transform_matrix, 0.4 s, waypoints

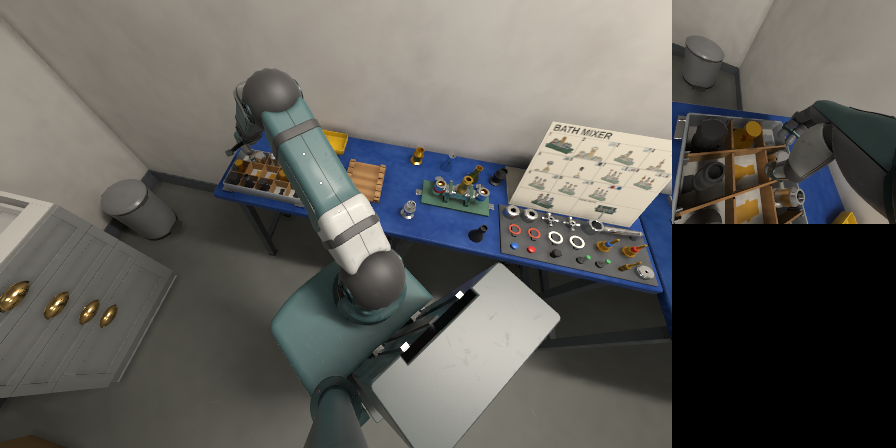R 736 -37 107, 0 -1 -100, 100 -7 1, 42, tips 15 18 124, 21 75 125, 4 75 125. Base. Head -38 62. Camera -9 133 856, 37 -29 -88, -62 -79 0
matrix: 0.069 0.998 0.005 0.736 0.998 -0.069 -0.006 -0.037 -0.006 0.005 -1.000 0.107; gripper: 0.042; thumb: 0.015 0.018 0.124; index: 0.021 0.075 0.125; middle: 0.004 0.075 0.125
base: 0.000 0.000 0.000
head: -0.663 1.083

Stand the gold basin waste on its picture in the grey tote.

matrix: 0.282 0.959 -0.003 0.656 0.959 -0.282 -0.003 -0.163 -0.004 -0.002 -1.000 0.112
head: -0.665 1.083
